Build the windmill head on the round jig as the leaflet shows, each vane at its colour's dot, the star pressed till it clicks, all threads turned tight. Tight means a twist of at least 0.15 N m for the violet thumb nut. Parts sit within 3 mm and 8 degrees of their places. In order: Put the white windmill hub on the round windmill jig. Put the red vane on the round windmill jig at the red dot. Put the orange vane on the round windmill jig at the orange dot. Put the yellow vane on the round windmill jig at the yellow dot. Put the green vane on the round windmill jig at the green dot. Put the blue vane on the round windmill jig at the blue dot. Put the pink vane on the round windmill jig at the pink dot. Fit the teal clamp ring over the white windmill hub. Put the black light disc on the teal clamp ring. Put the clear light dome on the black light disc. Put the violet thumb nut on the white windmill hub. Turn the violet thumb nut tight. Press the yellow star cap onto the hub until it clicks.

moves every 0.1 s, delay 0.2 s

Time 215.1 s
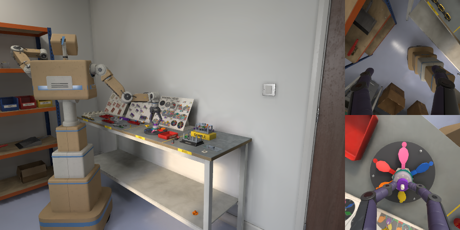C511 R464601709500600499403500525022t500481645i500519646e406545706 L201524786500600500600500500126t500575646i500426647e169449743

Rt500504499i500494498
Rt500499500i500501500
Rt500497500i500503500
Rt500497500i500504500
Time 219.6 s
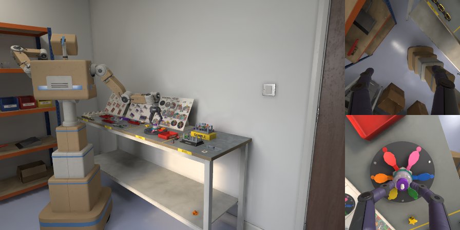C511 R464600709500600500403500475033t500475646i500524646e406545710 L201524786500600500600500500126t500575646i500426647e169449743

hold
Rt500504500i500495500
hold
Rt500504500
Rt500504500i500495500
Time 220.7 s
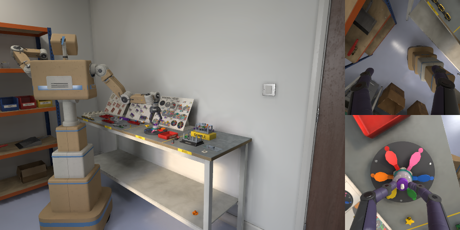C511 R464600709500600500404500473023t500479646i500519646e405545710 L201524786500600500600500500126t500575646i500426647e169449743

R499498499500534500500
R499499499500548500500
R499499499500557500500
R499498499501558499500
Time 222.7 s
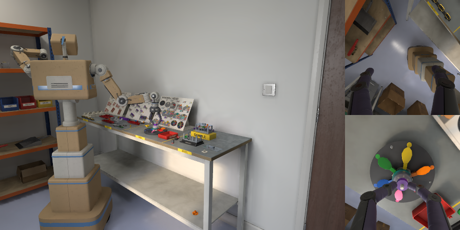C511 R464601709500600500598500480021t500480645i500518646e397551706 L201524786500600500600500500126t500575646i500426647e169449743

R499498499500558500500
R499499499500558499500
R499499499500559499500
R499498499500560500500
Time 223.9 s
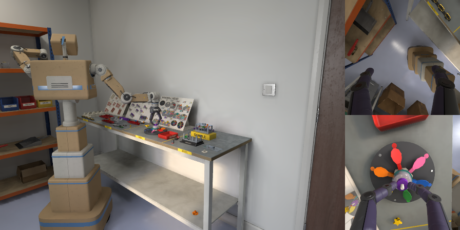C511 R464601709500600500409500460021t500480645i500518646e405546706 L201524786500600500600500500126t500575646i500426647e169449743

R500498499500528500500
R500498499501513500500
hold
hold
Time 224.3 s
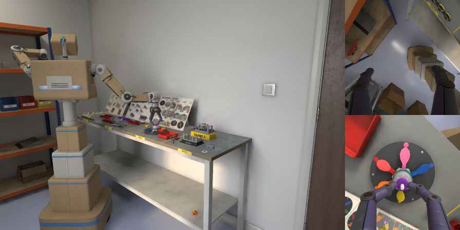C511 R464601709500600499402500522021t500480645i500518646e406545706 L201524786500600500600500500126t500575646i500426647e169449743

Rt500511496i500484494
Rt500504499i500494499
Rt500499500i500501500
Rt500497500i500503500
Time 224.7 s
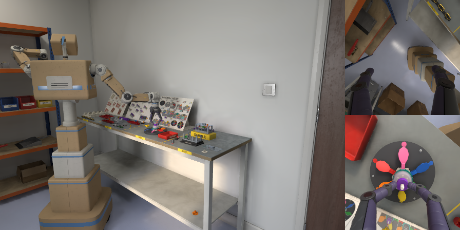C511 R464601709500600500403500525022t500480645i500518646e406545706 L201524786500600500600500500126t500575646i500426647e169449743

R499499499t500497500
hold
hold
Ri500502500
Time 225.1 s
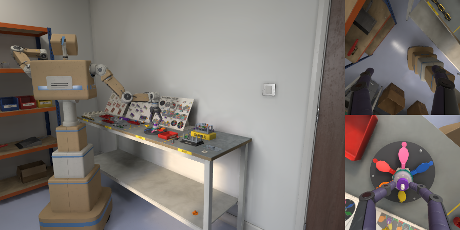C511 R464601709500600500403500525028t500477646i500521646e406545706 L201524786500600500600500500126t500575646i500426647e169449743

R499498499500498500500t500499500
R499498499500487500500i500502500
R499498499500474500500t500499500
R499499499500458499500t500499500i500501500
R499499499500447499500
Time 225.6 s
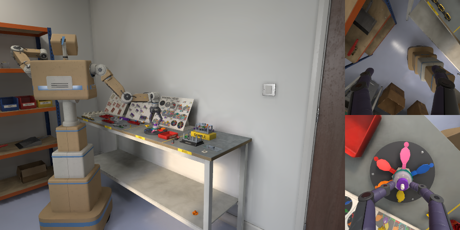C511 R464601709500600500401500513031t500476646i500523646e406545706 L201524786500600500600500500126t500575646i500426647e169449743

R499499499500443500500
R499498499500442500500
R499498499500440499500
R500498499501440499500
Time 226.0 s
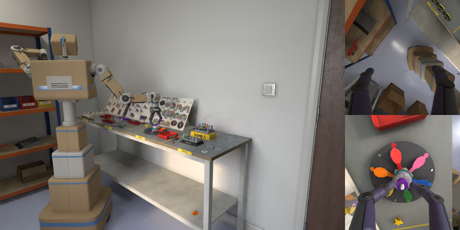C511 R464601709500600500418499443032t500475646i500524646e403548705 L201524786500600500600500500126t500575646i500426647e169449743

R499498499501441500500
R499498499500441500500
R499499499500442499500
R500499499501442499500
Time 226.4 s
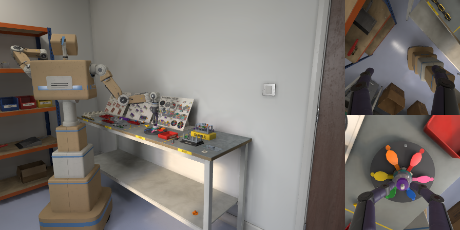C511 R464601709500600500490500401032t500475646i500524646e399550705 L201524786500600500600500500126t500575646i500426647e169449743

R499499499501440500500
R499498499500441500500
R499498499500442500500
R500498499500442500500
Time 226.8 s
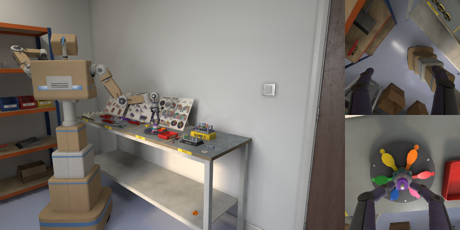C511 R464601709500600500568500427032t500475646i500524646e397551707 L201524786500600500600500500126t500575646i500426647e169449743

R500499499501441500500
R500499499501440500500
R499498499500441500500
R499498499500441500500
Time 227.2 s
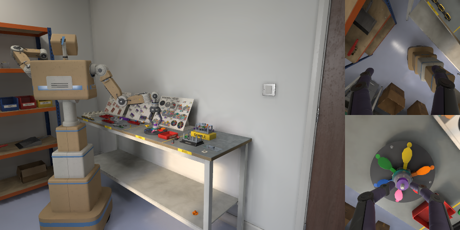C511 R464601709500600500600500501032t500475646i500524646e397551708 L201524786500600500600500500126t500575646i500426647e169449743

R499498499500441500500e507495505
R499499499500442500500
R500498499500440500500
R499498499500442500500
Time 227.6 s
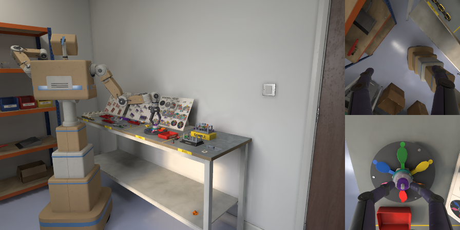C511 R464601709500600500565500576032t500475646i500524646e399550710 L201524786500600500600500500126t500575646i500426647e169449743

R499498499500441500500
R499499499500440501500
R500499499500441501500
R500498499500442500500
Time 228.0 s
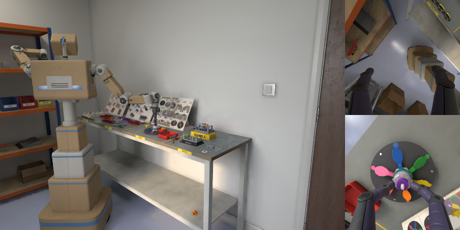C511 R464601709500600500498500600032t500475646i500524646e402548710 L201524786500600500600500500126t500575646i500426647e169449743

R499498499500442500500e504496500
R499498499500441500500e501499501
R499498499500441500500e500500501
R499498499500442500500e500500501
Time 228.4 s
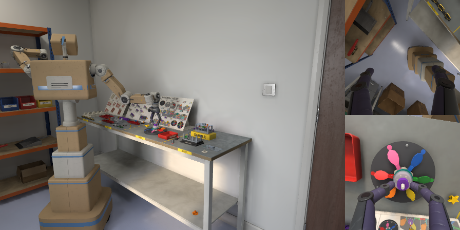C511 R464601709500600499417500556032t500475646i500524646e405546710 L201524786500600500600500500126t500575646i500426647e169449743

R499498499500452500500
R499499499500464500500e499501501
R499498499500479500500
hold
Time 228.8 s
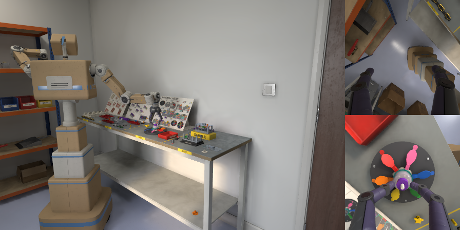C511 R464601709500600500400500491032t500475646i500524646e405545710 L201524786500600500600500500126t500575646i500426647e169449743

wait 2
Rt500504500i500496500
hold
Ri500496500
Rt500504500i500496500
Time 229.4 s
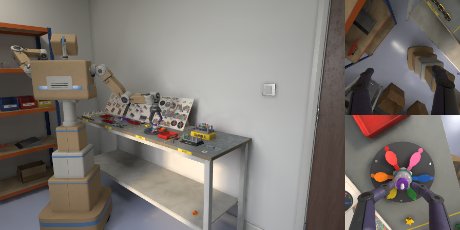C511 R464600709500600500404500473032t500475646i500524646e405546710 L201524786500600500600500500126t500575646i500426647e169450743

Rt500499500i500496500
Rt500504499i500494498
Rt500514494i500479491
Rt500525489i500466482
R500499499500507500500t500527487i500463479
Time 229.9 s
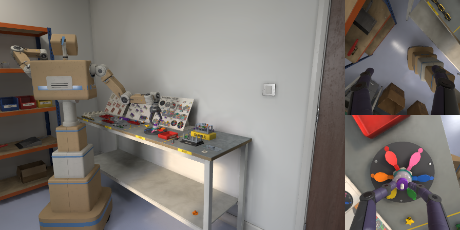C511 R464600709500600499404500473024t500479646i500519646e405546710 L201524786500600500600500500126t500575646i500426647e169450743

R499499499500519500500
R499498499501534500500
R499498499501548499500
R499498499500555499500
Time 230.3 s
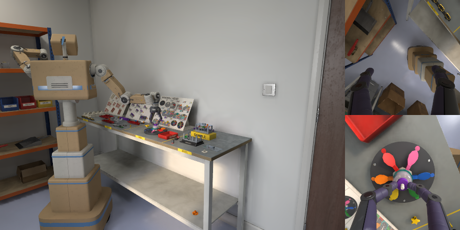C511 R464601709500600500400500491020t500481645i500518646e405546710 L201524786500600500600500500126t500575646i500426647e169450743

R499499499500559500500
R499499499500559500500
R499499499500559500500
R499499499500558499500
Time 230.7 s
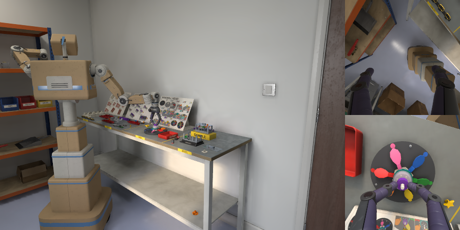C511 R464601709500600500424500565020t500481645i500518646e401549710 L201524786500600500600500500126t500575646i500426647e169450743

R499499499500559499500
R500498499500559500500
R500499499500559500500
R499499499500559499500
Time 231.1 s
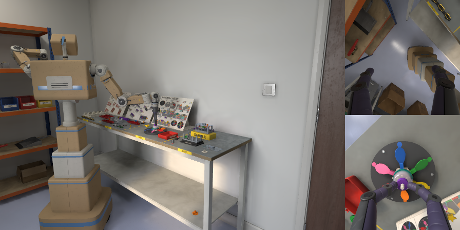C511 R464601709501600499497501600020t500481645i500518646e398551709 L201524786500600500600500500126t500575646i500426647e169450743

R499499499500559499500
R500499499501559499500
R500499499501559500500
R499499499500560500500
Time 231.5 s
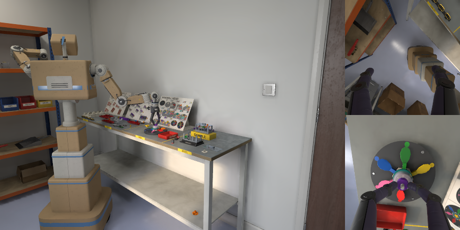C511 R464601709500600499572501569020t500481645i500518646e397552708 L201524786500600500600500500126t500575646i500426647e169450743

R499499499500558500500
R500499499500558499500
R500499499500559499500
R499499499500558499500
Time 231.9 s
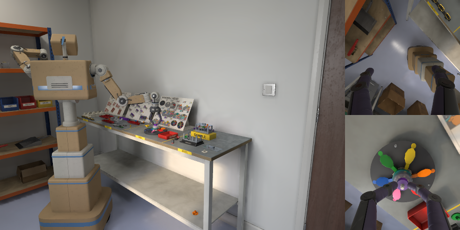C511 R464601709499600499600501502020t500481645i500518646e398551706 L201524786500600500600500500126t500575646i500426647e169450743

R499498499500558500500
R499498499500555500500
R499499499500548500500
R499499499500539500500
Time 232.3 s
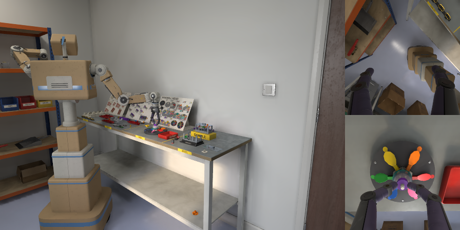C511 R464601709499600500560500420020t500481645i500518646e399550705 L201524786500600500600500500126t500575646i500426647e169450743

R499499499500529500500
R499499499500522500500
R499499499500519500500
R499498499499519500500
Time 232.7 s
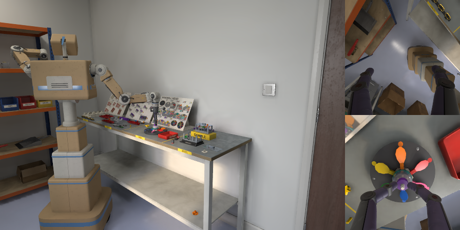C511 R464601709500600500513500401020t500481645i500518646e402549705 L201524786500600500600500500126t500575646i500426647e169450743

R499498499499519500500
R499499499500519500500
R499499499500519500500
R499499499500519500500
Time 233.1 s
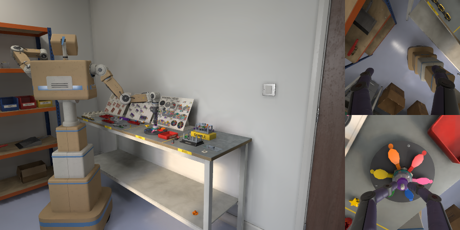C511 R464601709500600500485499401020t500481645i500518646e403548705 L201524786500600500600500500126t500575646i500426647e169450743

R499498499500519499500
R499498499500519499500
R499498499500520500500
R499499499500520500500
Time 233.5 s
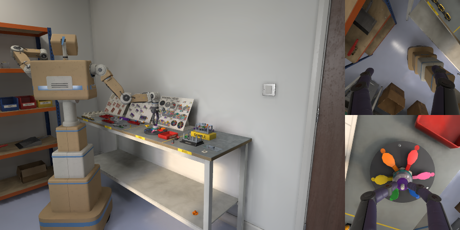C511 R464601709500600500459500409020t500481645i500518646e404547705 L201524786500600500600500500126t500575646i500426647e169450743

R499499499500520500500
R499499499500519500500
R499499499500519500500e499500501
R499498499500520500500
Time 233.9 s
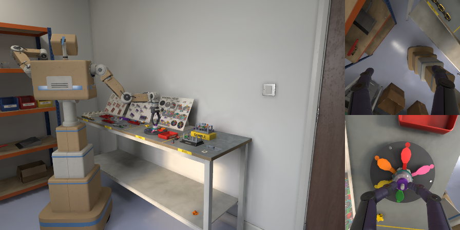C511 R464601709500600500435500424020t500481645i500518646e405546705 L201524786500600500600500500126t500575646i500426647e169450743

R499498499500520500500
R499499499500517500500e500500501
R499499499500512500500
R499499499500508500500
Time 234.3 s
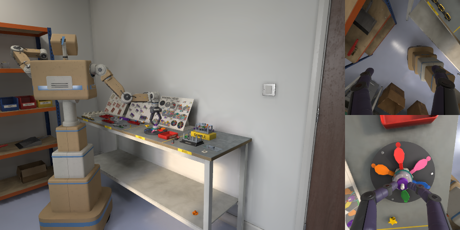C511 R464601709501600500419500442020t500481645i500518646e406545706 L201524786500600500600500500126t500575646i500426647e169449743

R499499499500506500500
R499498499500499500500
hold
hold
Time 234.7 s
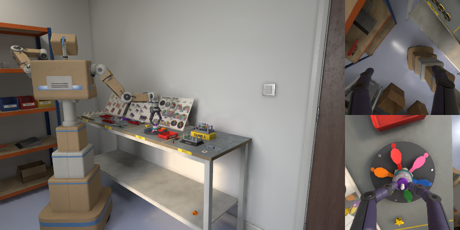C511 R464601709501600500412500453020t500481645i500518646e405545706 L201524786500600500600500500126t500575646i500426647e169449743

R499499499
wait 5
Rt500514495i500478491
Rt500501500i500498500
Rt500498500i500502500
Rt500497500i500503500
hold
hold
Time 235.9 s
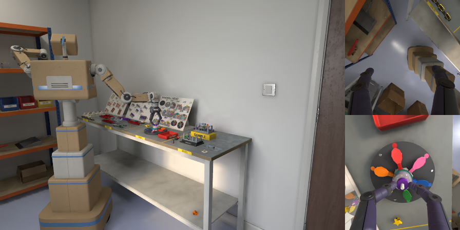C511 R464601709501600500413500450024t500479645i500520646e405545706 L201524786500600500600500500126t500575646i500426647e169449743

hold
Ri500501500
R500497499500500499500t500499500i500502500
R499495499500500497500t500498500
R498491499500500495500t500498501
R498484500501500494500i500502501e489507484
R496480505501498493500e487508482
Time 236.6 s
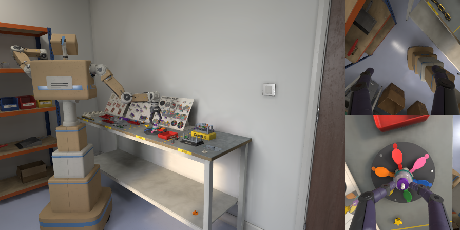C511 R464600709502600500413502450030t500477645i500523646e405546705 L201524786500600500600500500126t500575646i500426647e169449743

R491481512500494493500i500501500e486508483
R486485522500490494500i500499500e486508488
R481492532500485495500
R477498538501483497500
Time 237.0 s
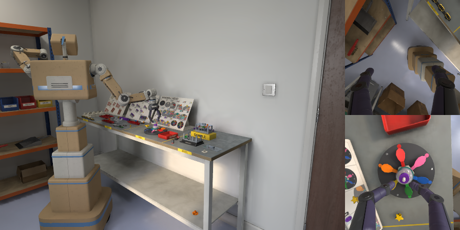C511 R463594711512599500415510447033t500475646i500525647e400549698 L201524785500600500600500500126t500575646i500426647e169449743

R475500543501481498500
R475499545500480499500
R475499544500480499500
R476499544500480500500
